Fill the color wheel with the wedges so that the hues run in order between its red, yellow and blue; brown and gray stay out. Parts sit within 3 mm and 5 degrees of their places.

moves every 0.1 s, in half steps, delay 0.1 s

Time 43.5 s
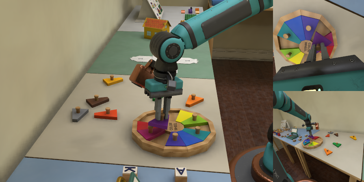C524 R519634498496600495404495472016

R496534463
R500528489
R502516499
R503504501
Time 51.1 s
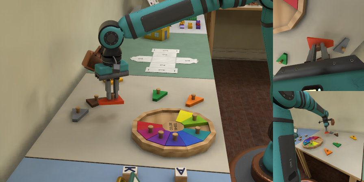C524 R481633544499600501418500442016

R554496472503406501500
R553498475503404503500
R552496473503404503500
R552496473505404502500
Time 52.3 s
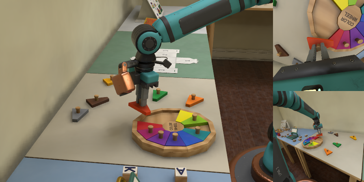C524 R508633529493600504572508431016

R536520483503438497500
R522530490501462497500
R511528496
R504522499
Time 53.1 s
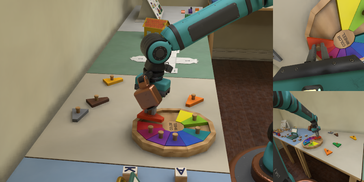C524 R512639526494600504589507454016

R503500501
R504504501
R504508501502500499500
R506510500
R506510498
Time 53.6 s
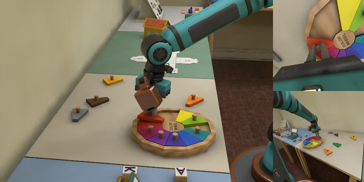C524 R513640526494600504589507455016

R506510498
R504510499497500499500
R503510501497500497500
R501510502495500493500
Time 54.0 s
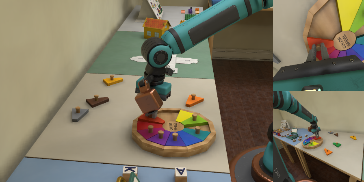C524 R513643526495600503589506454016

R500510500494500489500
R500508500495500491500
hold
R501500502497500499500
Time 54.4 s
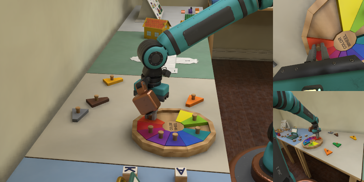C524 R513644526500600501589500454016

hold
hold
hold
R502498499500500500518
hold
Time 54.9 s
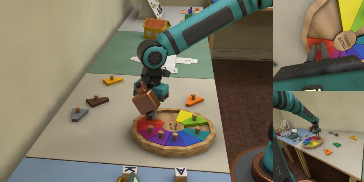C524 R513644526500600500589500454019

hold
R503498501
R503480501
R503452501
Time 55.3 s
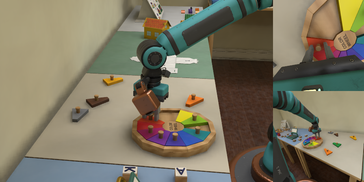C524 R513644526500600500589500454034

R496432518
R485434548
R469456585
R455476618
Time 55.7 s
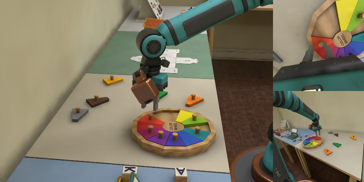C524 R509634534500600500589500454034

R447492638
R444496647
R443498650
R443498652
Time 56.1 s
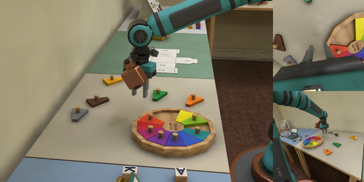C524 R501633556500600499589500454034

R443498652
R443498652501498502500
R443498652
R443498652
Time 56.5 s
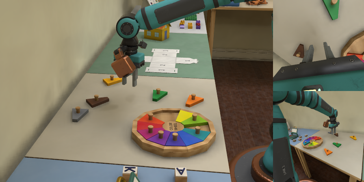C524 R491633581500600499589500455034

R441498652
R441498652
R441502652
R443506650
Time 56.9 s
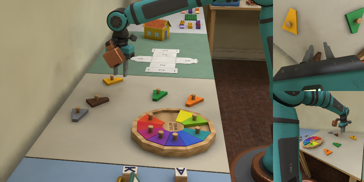C524 R480633610500600499589500455034

R447516638
R456528615
R470538583
R484540546
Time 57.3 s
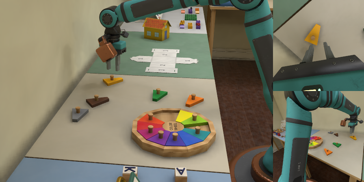C524 R474637628500600499589500455034

R494532519
R499518504
R500508500
hold
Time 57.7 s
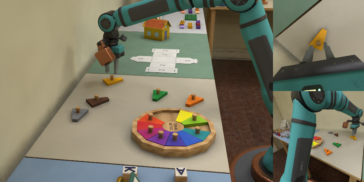C524 R473642630500600500589500455034

hold
R502498499
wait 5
R501498497
hold
hold
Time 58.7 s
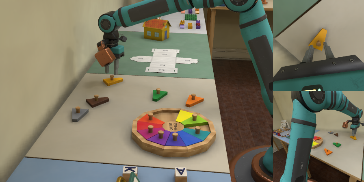C524 R473642630500600500589500455034

hold
hold
R502508499
R502520499
R502532499
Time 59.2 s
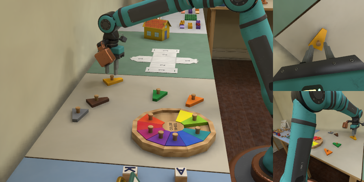C524 R473644630500600500589500455034

R500536500
R502526499
R502514499500498500466
R502504499
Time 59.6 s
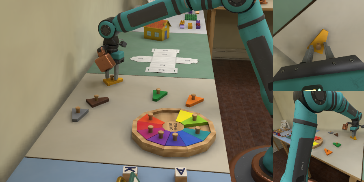C524 R472649630500600500589500455029

hold
hold
R502494499
R502474499
R504446499500502500500
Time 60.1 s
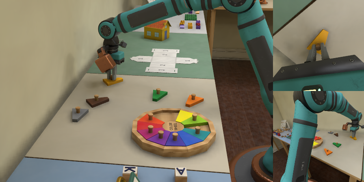C524 R473649630500600500590500456016

R511418488502510499500
R521406469502520499500
R546424431503544501500
R569450395503564501500
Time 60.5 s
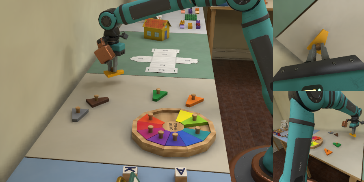C524 R475635625500600501584500446016

R587478369503580501500
R591490362503586501500
R592496359503590501500
R592498359503590503500
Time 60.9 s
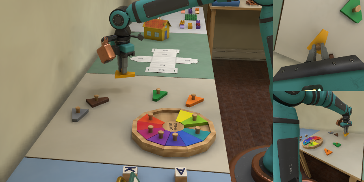C524 R492633600500600503543503410016

R594498359503590503500
R595496360503590503500
R595496360503590503500
R593498361504590505500
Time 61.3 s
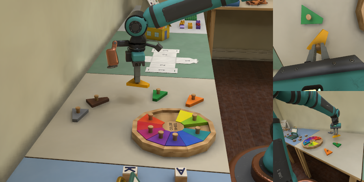C524 R505633579500600506499506400016

R593498361502588506500
R593498361502588506500
R591496362500588506500
R589498367500586506500
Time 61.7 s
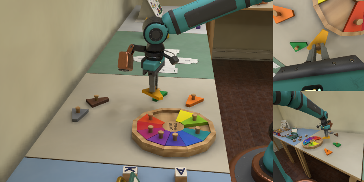C524 R520633555500600508449506414016

R578506383499574504500
R561516408499558503500
R538526444498536501500
R520532472498518501500
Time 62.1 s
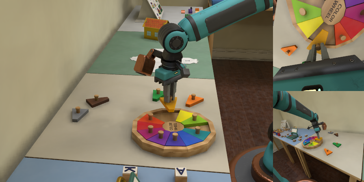C524 R531635538500600508421505439016

R507526491
R501516497
hold
R501500502
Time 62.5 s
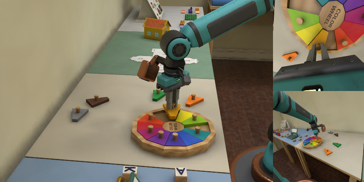C524 R532639536500600507419504441016

R503498501
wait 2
R501500502
R501504502500502500500
R501506502
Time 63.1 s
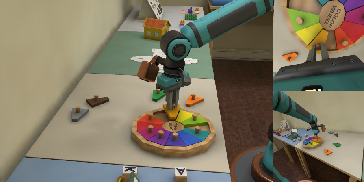C524 R532639537500600507419504441016

R502508499
R501508497
R501510496
R501510497498500501500
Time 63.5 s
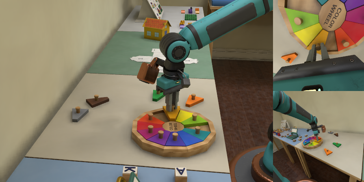C524 R532641536500600507419505441016

R502510499494500502500
R504510501490500501500
R504510501487500500500
R503508501489500500500
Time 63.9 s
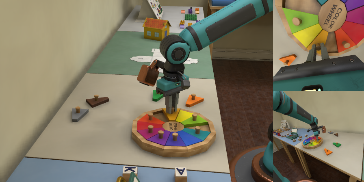C524 R532644536500600502419501441016

R503504501
hold
hold
R503500501500500500518
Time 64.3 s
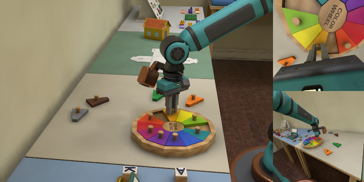C524 R532644536500600500419500441016

hold
hold
hold
R502492499
R502466499
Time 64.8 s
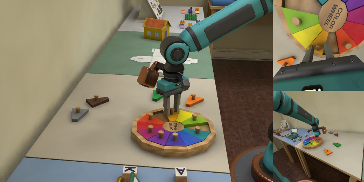C524 R532644536500600500419500441034

R506438504
R521432531
R542444564500502500500
R564468603
